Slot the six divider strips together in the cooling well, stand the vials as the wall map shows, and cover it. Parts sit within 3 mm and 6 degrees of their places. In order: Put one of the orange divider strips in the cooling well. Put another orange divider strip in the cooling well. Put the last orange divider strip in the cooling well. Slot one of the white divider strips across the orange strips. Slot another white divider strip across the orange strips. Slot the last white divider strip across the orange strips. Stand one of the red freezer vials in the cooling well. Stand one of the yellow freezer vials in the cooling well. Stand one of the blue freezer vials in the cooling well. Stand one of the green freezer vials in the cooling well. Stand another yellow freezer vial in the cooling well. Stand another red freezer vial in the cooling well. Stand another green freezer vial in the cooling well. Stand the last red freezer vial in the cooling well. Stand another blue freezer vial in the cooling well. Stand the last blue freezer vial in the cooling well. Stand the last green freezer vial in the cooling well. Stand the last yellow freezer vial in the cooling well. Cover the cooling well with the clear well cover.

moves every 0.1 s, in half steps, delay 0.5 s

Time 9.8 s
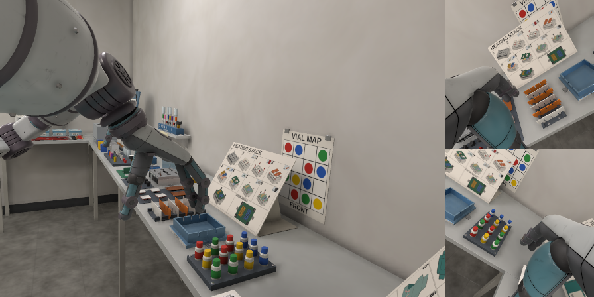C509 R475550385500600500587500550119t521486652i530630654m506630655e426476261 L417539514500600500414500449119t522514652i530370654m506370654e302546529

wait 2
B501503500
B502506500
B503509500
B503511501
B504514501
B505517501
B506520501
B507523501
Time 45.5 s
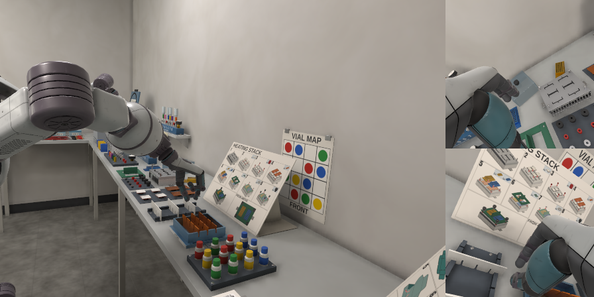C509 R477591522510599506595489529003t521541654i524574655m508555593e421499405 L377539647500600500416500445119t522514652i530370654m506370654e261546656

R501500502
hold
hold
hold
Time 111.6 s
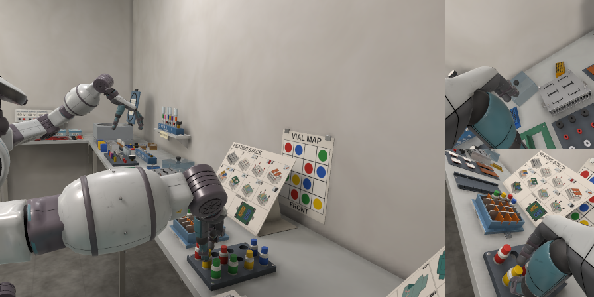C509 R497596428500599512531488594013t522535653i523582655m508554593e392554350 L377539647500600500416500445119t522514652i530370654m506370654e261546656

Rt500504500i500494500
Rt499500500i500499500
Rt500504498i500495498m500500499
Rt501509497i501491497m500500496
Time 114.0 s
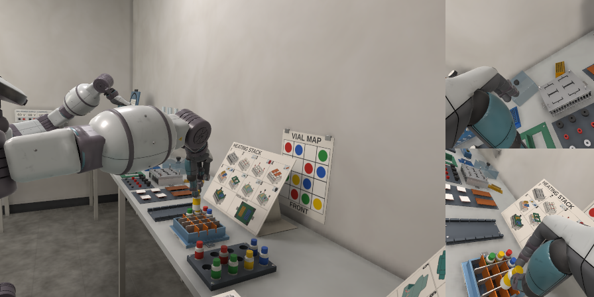C509 R485570477500599511531489594003t521541653i524573655m509555579e403526363 L377539647500600500416500445119t522514652i530370654m506370654e261547656

R500504500
hold
hold
R500514500
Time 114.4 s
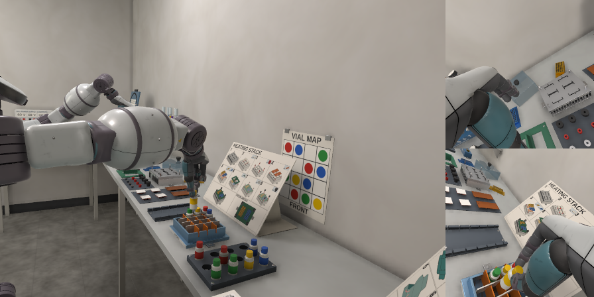C509 R482574485500599512531489594003t521541653i524573655m509555579e406523367 L377539647500600500416500445119t522514652i530370654m506370654e261547656

R500530500498500501500
R500546500
R500550500
R500552500
R500548500
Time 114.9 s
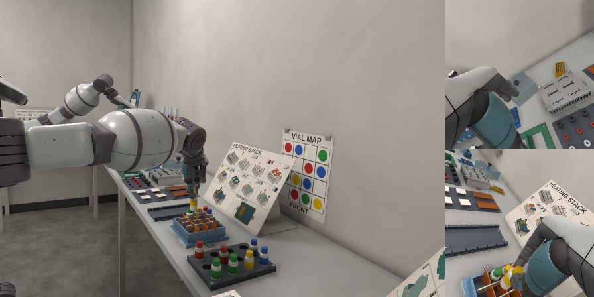C509 R482575486500599512531488594003t521541653i524573655m509555579e406523366 L377539647500600500416500445119t522514652i530370654m506370654e261547656

R500540500
R500530500
R500516500
R500508500t501508498i501492497
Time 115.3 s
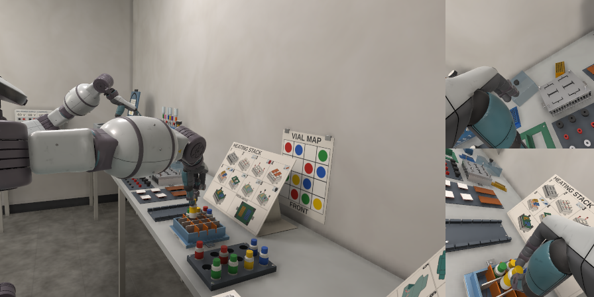C509 R482584486500599511531489594003t521541653i524573655m509555579e407526367 L377539647500600500416500445119t522514652i530370654m506370654e261547656

R500504500t500503499i500497499
R500504500t500499500i500501500
hold
Ri500501500
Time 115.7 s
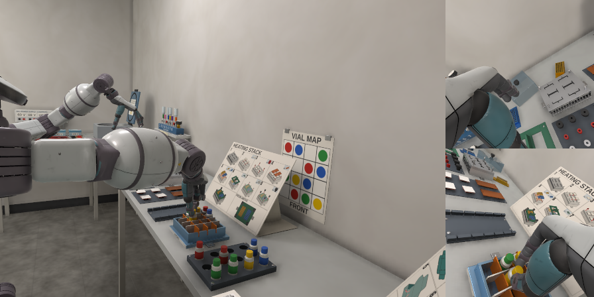C509 R482591486500599511531489594003t521541653i524573655m509555579e407527367 L377539647500600500416500445119t522514652i530370654m506370654e261547656

Rt500499500i500501500
Rt500497500i499503500
Rt500494500i499507500m500499503
Rt500496500i499506500m500500505
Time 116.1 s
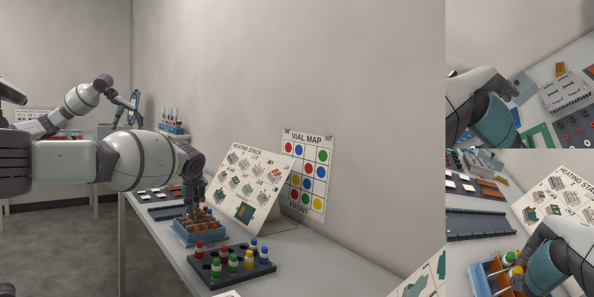C509 R482592486500599511531489594005t521539653i524574655m509555579e407527367 L377539647500600500416500445119t522514652i530370654m506370654e261547656

Ri500503500m500497507
R500498500t501501501m500500508
R499486498
R501472491m500501505
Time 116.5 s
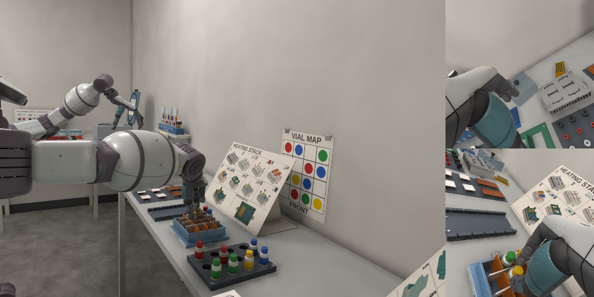C509 R482592486500599511531489594010t521536653i523578655m509555579e407527367 L377539647500600500416500445119t522514652i530370654m506370654e261547656

R504458474
R510454451m500500503
R516464422
R520482397
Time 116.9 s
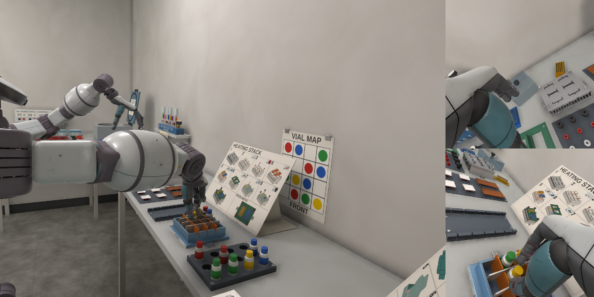C509 R482591485500599511531489594013t521535653i523582655m509554588e407527367 L377539647500600500416500445119t522514652i530370654m506370654e261547656

R521500385502500499500m500500501
R521512385
R521520393
R520522404
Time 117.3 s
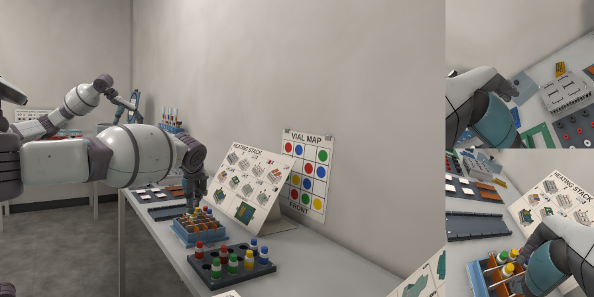C509 R484583476500599512531489594012t522535654i523581655m509554592e403531362 L377539647500600500416500445119t522514652i530370654m506370654e261547656

R515520420
R512518438
R508514458
R505510475
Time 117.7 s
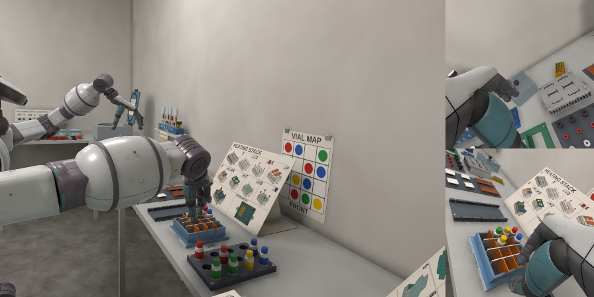C509 R488585454501599513531487594012t522535654i523581655m509554593e395546353 L377539646500600500416500445119t522514652i530370654m506370654e261547656

R503504489
hold
hold
hold
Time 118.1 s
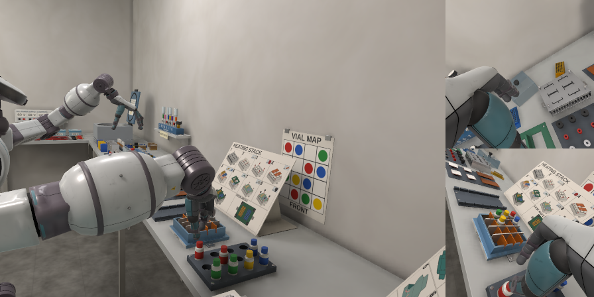C509 R490588441501599513531487594012t522535654i523581655m509554593e392553350 L377539647500600500416500445119t522514652i530370654m506370654e261547656

R500516500
R503532501
R503536501
R502524499
R500514500
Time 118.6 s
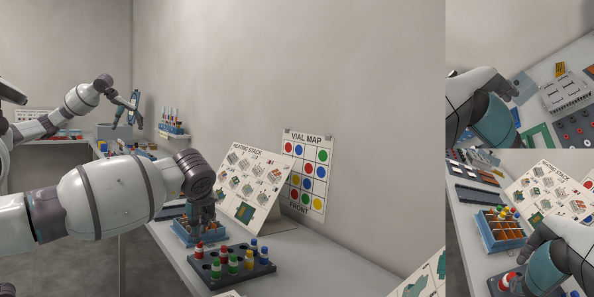C509 R491589439500599512531488594012t522535654i523581655m509554593e391554350 L377539647500600500416500445119t522514652i530370654m506370654e261547656

hold
hold
Rt500503500i500498500
Rt500507500i500494500
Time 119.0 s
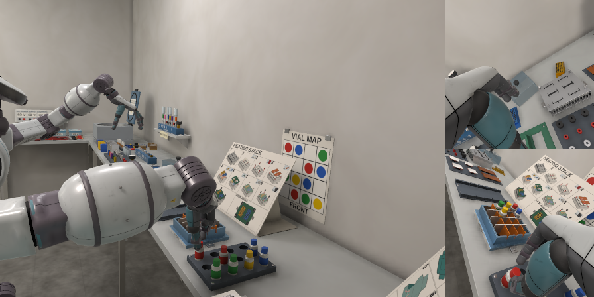C509 R491594439500599512531488594012t522535654i523581655m509554593e391555350 L377539647500600500416500445119t522514652i530370654m506370654e261547656

hold
Rt500506500i501494500
Rt499501499i500498499
Rt500505498i501495498m500500499
Rt501510497i501491497m500500496
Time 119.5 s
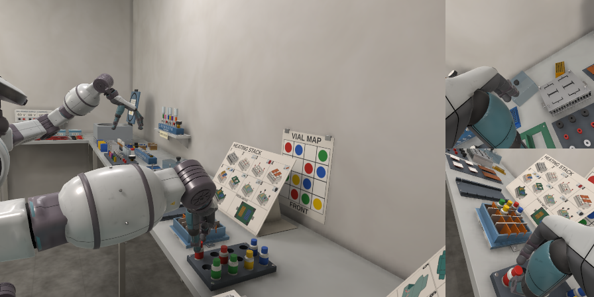C509 R491595439500599512531488594010t522537654i523580655m509554593e391555350 L377539647500600500416500445119t522514652i530370654m506370654e261547656

Rt502513496i502488497
R498498501m500500496
R498486501m500500496
R500470500m500500496
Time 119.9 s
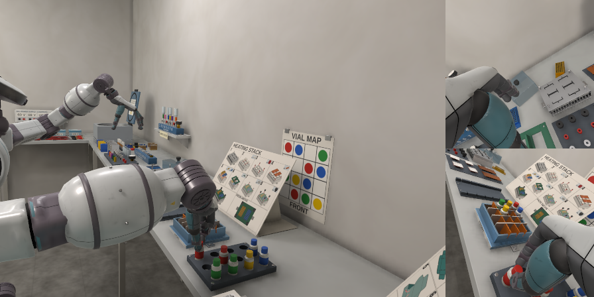C509 R491595439500599512531488594004t521541654i524576655m509554593e391555350 L377539647500600500416500445119t522514652i530370654m506370654e261547656

R501448502m500500496
R500432508
R501414525m500500496
R500408542
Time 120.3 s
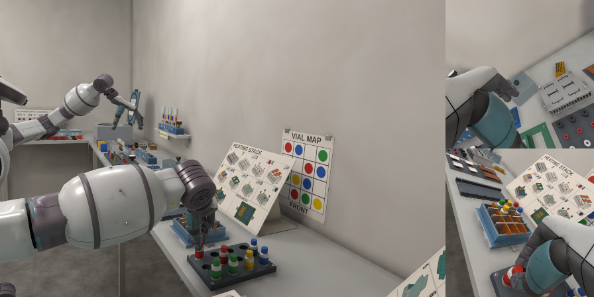C509 R491595439500599512531488594002t521542653i524575655m509554588e391555349 L377539647500600500416500445119t522514652i530370654m506370654e261547656

R500420569m500500496
R503442589e531424532
R504472606m500501498
R505494610
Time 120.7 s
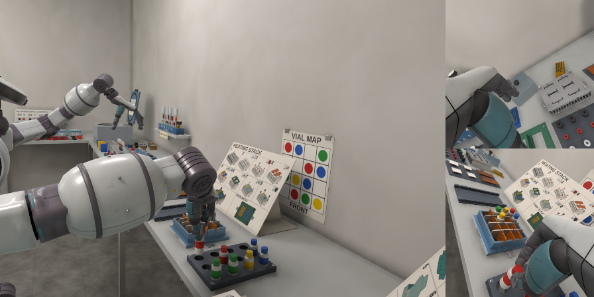C509 R491584440501599512531488594002t521542653i524575655m509554584e393550351 L377539647500600500416500445119t522514652i530370654m506370654e261547656

R505512605
R504520595
R503524577
R501522558
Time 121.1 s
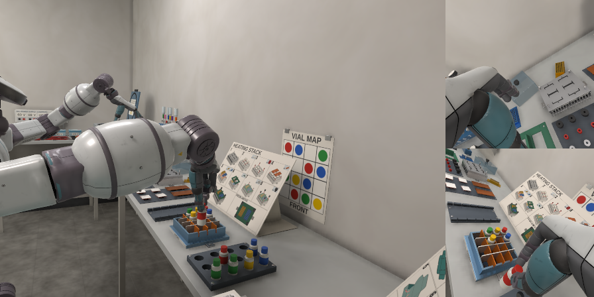C509 R492569455501599512531488594002t521542653i524575655m509554579e400534358 L377539647500600500416500445119t522514652i530370654m506370654e261546656

R501518537
R500512521
R500506508
hold
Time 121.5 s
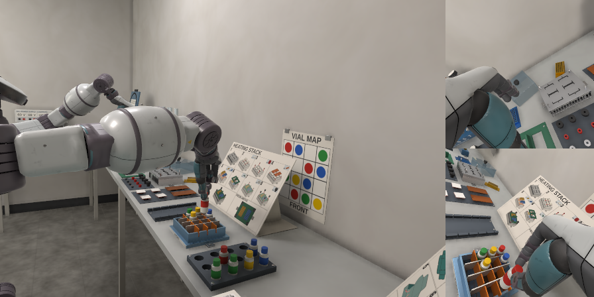C509 R493571475500599512531489594003t521542653i524575655m509555579e407523367 L377539647500600500416500445119t522514652i530370654m506370654e261546656

hold
hold
R501514497502500499500
R500530494504500499500
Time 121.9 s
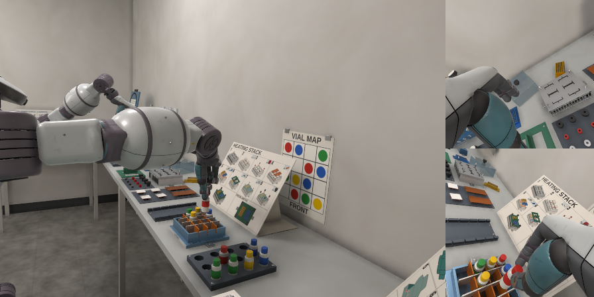C509 R493575482500599512531488594003t521542653i524575655m509555579e409521370 L377539647500600500416500445119t522514652i530370654m506370654e261546656

R500546494
R501550496
R500552500502500499500
R501548502
R498542501
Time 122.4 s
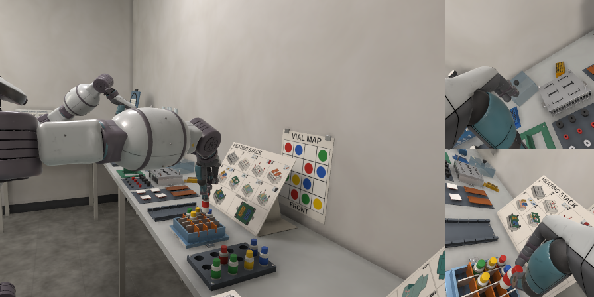C509 R493575482501599513531488594003t521542653i524575655m509555579e409522370 L377539647500600500416500445119t522514652i530370654m506370654e261546656

R500530500
R500518500
Rt502508498i501492498
R500502500t501503499i501497499
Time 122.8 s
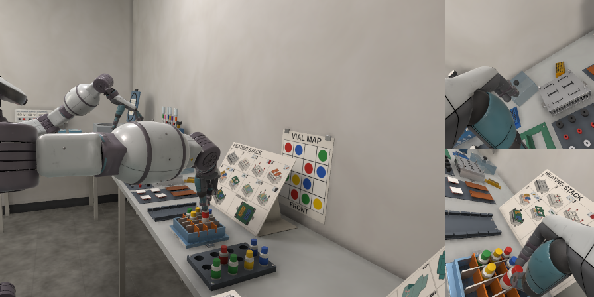C509 R493585482501599514531486594003t521542653i524575655m509555579e409526369 L377539647500600500416500445119t522514652i530370654m506370654e261546656

R500502500t500499500i500501500
hold
hold
R500500500t500499500i500501500
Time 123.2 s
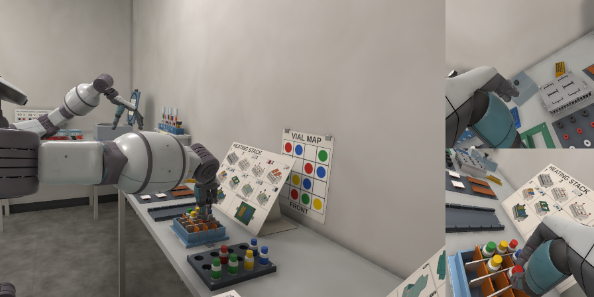C509 R493592482501599515531486594003t521542653i524575655m509555579e409528369 L377539647500600500416500445119t522514652i530370654m506370654e261546656

Rt500497500i500503500
Rt500494500i499505500m500499503
Rt500495500m500499508
Rt500497500m500499511
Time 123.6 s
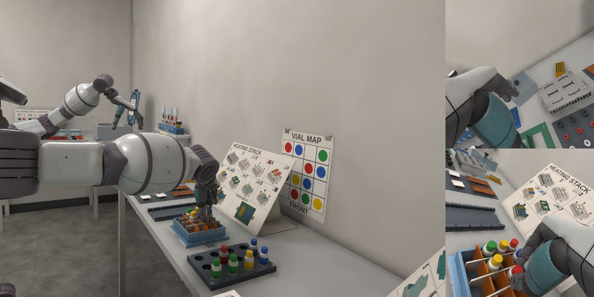C509 R493592482501599515531486594005t522540653i524577655m509555579e409528369 L377539647500600500416500445119t522514652i530370654m506370654e261546656

R500498500
R499488498m500500506
R502476493
R508464479
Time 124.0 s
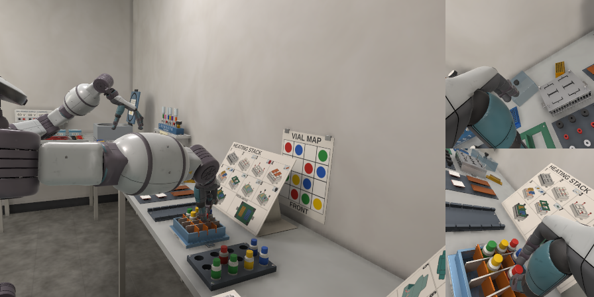C509 R493592482502599515531486594011t521536653i524580655m509555580e409528369 L377539647500600500416500445119t522514652i530370654m506370654e261546656

R515460460498500501500m500501501
R523464434
R530474415
R535490403
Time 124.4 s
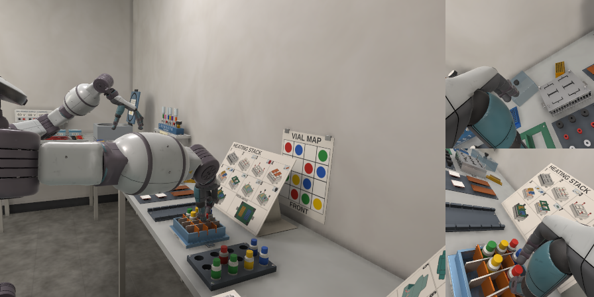C509 R493591481501599515531486594013t521535653i523582655m509554591e409528368 L377539647500600500416500445119t522514652i530370654m506370654e261546656

R535498403499500503500
R535506403
R535510405
R535514405
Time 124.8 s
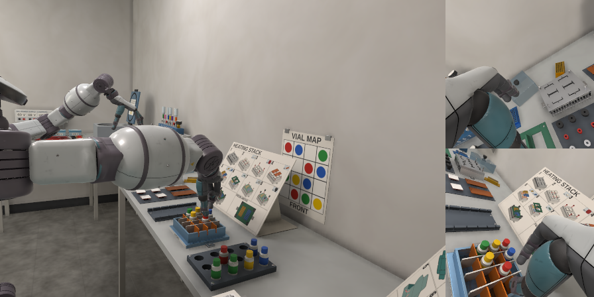C509 R496584474502599514531486594013t521535653i523582655m509554592e407528366 L377539647500600500416500445119t522514652i530370654m506370654e261546656

R534516408
R533518412
R531518419496502499500
R525516433
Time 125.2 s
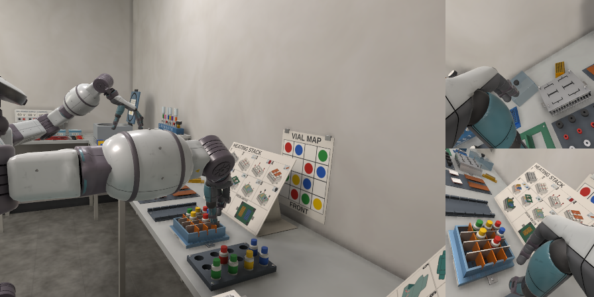C509 R503583452500599514531486594013t521535653i523582655m509555593e403535361 L377539647500600500416500445119t522514652i530370654m506370654e261546656

R519512448498500501500
R512510465
R508506479
hold
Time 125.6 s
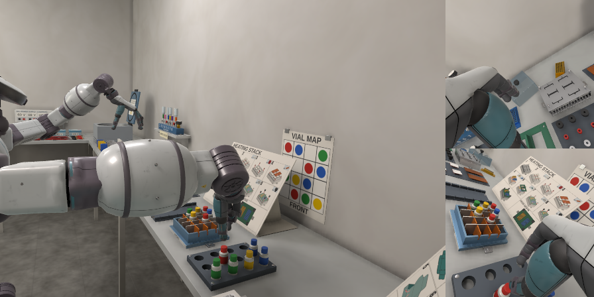C509 R510587433500599514531487594013t521535653i523582655m509555593e402537359 L377539647500600500416500445119t522514652i530370654m506370654e261546656

hold
hold
R500516500497500499500
R500530500
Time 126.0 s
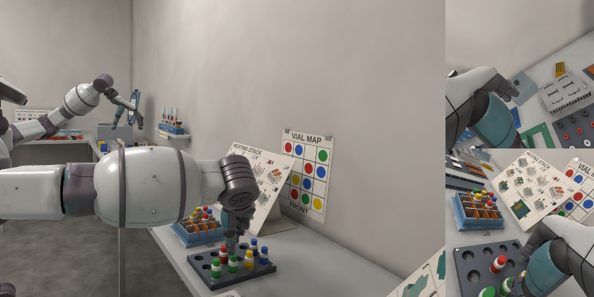C509 R514589423500599513532488594013t521535653i523582655m509555593e403537360 L377539647500600500416500445119t522514652i530370654m506370654e261546656

R500536500
R500526500
R500514500
hold
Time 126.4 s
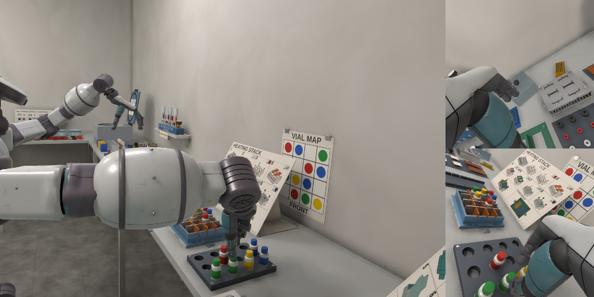C509 R514589423500599513532488594013t521535653i523582655m509555593e403537360 L377539647500600500416500445119t522514652i530370654m506370654e261546656

hold
Rt500501500i500497500
R500500500t500505500i501493500
hold
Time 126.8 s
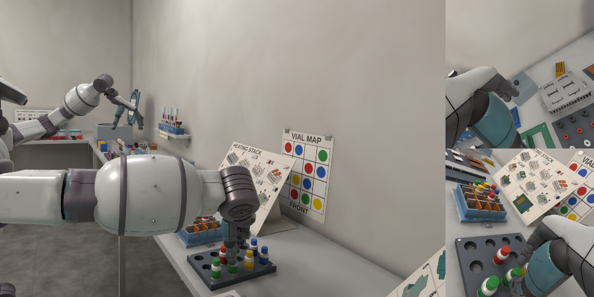C509 R514595423500599512532489594013t521535653i523582655m509555593e403538360 L377539647500600500416500445119t522514652i530370654m506370654e261546656

Rt500504500i501493500
Rt500504500i501494500
Rt500500499i500498499
Rt500504499i500495498m500500499
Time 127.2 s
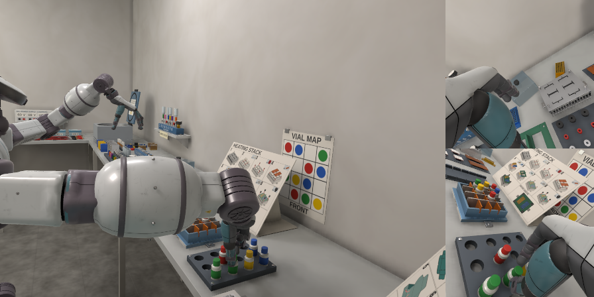C509 R514595423500599512532489594010t521536653i523579655m509555593e403538360 L377539647500600500416500445119t522514652i530370654m506370654e261546656

Rt501509497i501491496m500499496
R500498500t501512497i502489497
R500486500t501512497m500500496
R500470500m500500496
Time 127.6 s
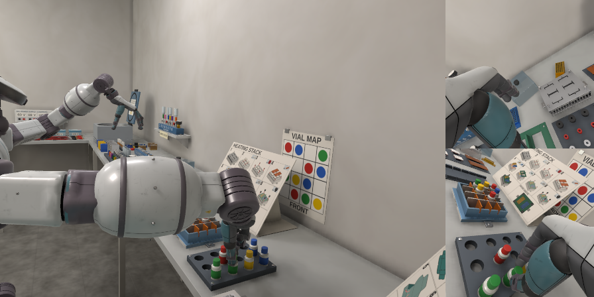C509 R514595423500599512532489594005t521539653i524574656m509555593e403538360 L377539647500600500416500445119t522514652i530370654m506370654e261546656

R499448504m500500496
R497432511m500500496
R494416529m500500496
R490412549
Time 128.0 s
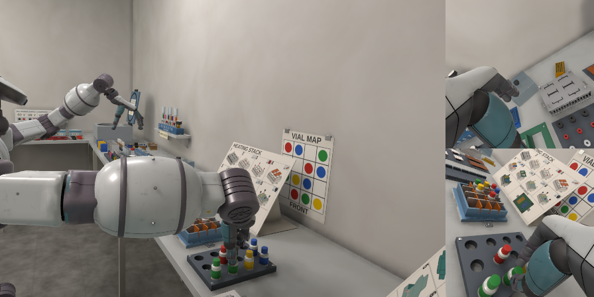C509 R514595423500599512532489594003t521540653i524573655m509554589e403538360 L377539647500600500416500445119t522514652i530370654m506370654e261546656

R486422576m500500496
R481442594
R480468605
R479484609t502511497m500502498
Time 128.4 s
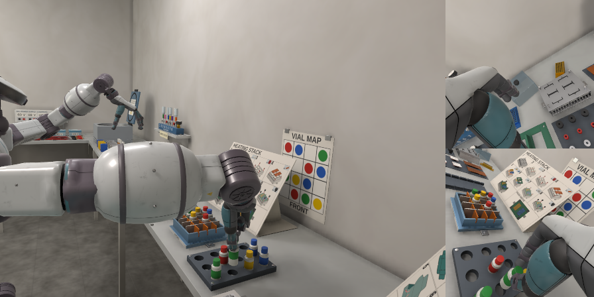C509 R513582425501599512532488594003t521540653i524573655m509554583e403535360 L377539647500600500416500445119t522514652i530370654m506370654e261546656

R478502612e518478526
R478510612e522480529
R480518605e522484529
R483520593e520480530
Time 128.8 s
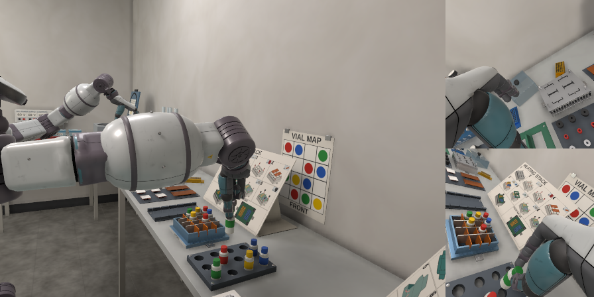C509 R511570440500599511532489594003t521540653i524573655m509554580e404530363 L377539647500600500416500445119t522514652i530370654m506370654e261546656

R486522576e517482526
R489518560e513488521
R491516538
R494510523
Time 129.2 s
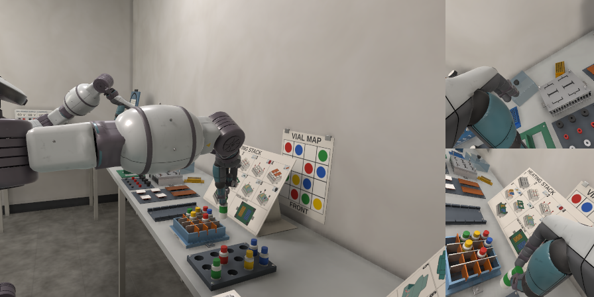C509 R506570465500599511532489594004t521540653i524573655m509556578e409523370 L377539647500600500416500445119t522514652i530370654m506370654e261546656

R499504511
hold
R500500500
hold
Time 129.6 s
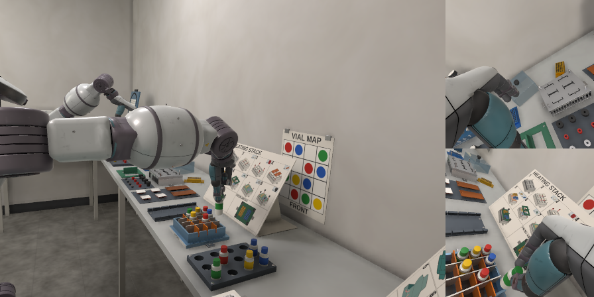C509 R504574477500599511532489594004t521540653i524573655m509556578e412520374 L377539647500600500416500445119t522514652i530370654m506370654e261546656

R499502498
R500514500498500501500
R501530502494500502500
R503544501
R502550499
R501552497
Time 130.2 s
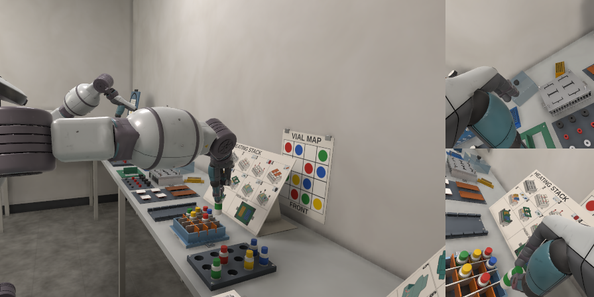C509 R503575479501599512532488594004t521540653i524573655m509556578e412520375 L377539647500600500416500445119t522514652i530370654m506370654e261547656

R499550498
R500540500
R498528501
R501516502
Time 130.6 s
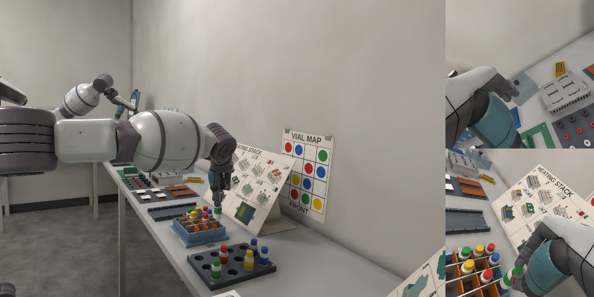C509 R503580479500600509532491594004t521540653i524573655m509556578e413520376 L377539647500600500416500445119t522514652i530370654m506370654e261547656

R500508500t502508498i501492497
R500502500t501503499i500497499
R500502500t500499500i500501500
R500502500
